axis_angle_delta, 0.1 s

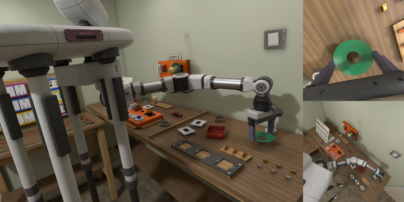R 461 -642 49, 0 -1 -100, -80 61 -1, 95. Base. Camera -395 -673 465, 80 54 -26, 53 -84 -13

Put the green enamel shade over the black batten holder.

position: 0.8 4.0 4.8; rotation: 0.90 0.40 0.19 0.1; gripper: 9.0
base: 0.0 0.0 0.0
